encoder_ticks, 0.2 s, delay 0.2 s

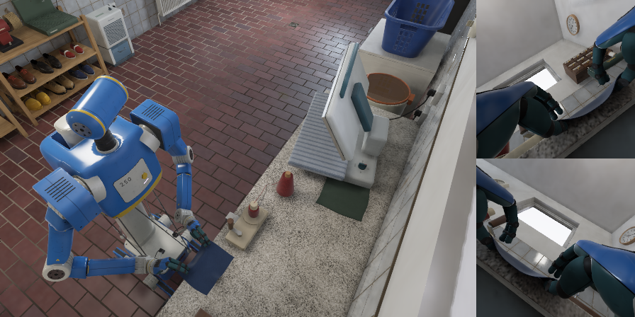R joints -10 35 -46 103 -129 -52 145, 447 -119 13, 94 27 -21, 20 6 98, 15, tips 16 30 124, 21 59 126, 4 61 126. L joints -5 23 -54 99 -127 -52 132, 446 16 12, 94 -27 -21, -20 6 -98, 14, tips 15 -31 125, 21 -61 126, 4 -59 126. Torso joints 626. Base. Camera 874 -344 1256, -36 52 -77, 83 55 -1
1933,2449,1530,3224,577,1454,3698,15,16,30,124,21,59,126,4,61,126,1991,2314,1436,3171,606,1452,3553,14,15,-31,125,21,-61,126,4,-59,126,626,0,0,2048

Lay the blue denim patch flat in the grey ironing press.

1937,2448,1528,3217,576,1450,3701,0,15,37,124,21,48,125,4,52,126,1994,2312,1434,3164,605,1447,3557,0,15,-40,124,22,-52,126,4,-51,125,626,0,0,2048
